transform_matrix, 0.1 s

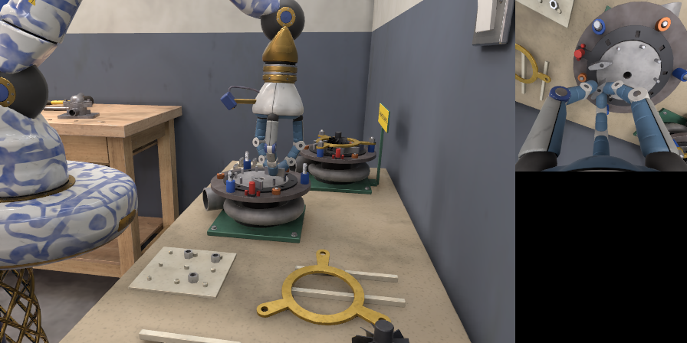R 488 110 125, -2 -9 -100, 8 99 -9, 8, tips 0 -15 147, 9 6 146, -9 6 145. Base. Camera 580 -574 317, -17 94 -28, 98 18 1
matrix: -0.997 0.075 -0.021 0.488 0.077 0.993 -0.087 0.110 0.014 -0.088 -0.996 0.125; gripper: 0.008; thumb: 0.000 -0.015 0.147; index: 0.009 0.006 0.146; middle: -0.009 0.006 0.145
base: 0.000 0.000 0.000

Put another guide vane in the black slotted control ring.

matrix: -0.995 0.092 -0.023 0.491 0.094 0.992 -0.086 0.110 0.014 -0.088 -0.996 0.119; gripper: 0.000; thumb: 0.000 -0.004 0.142; index: 0.007 -0.002 0.143; middle: -0.007 -0.001 0.143
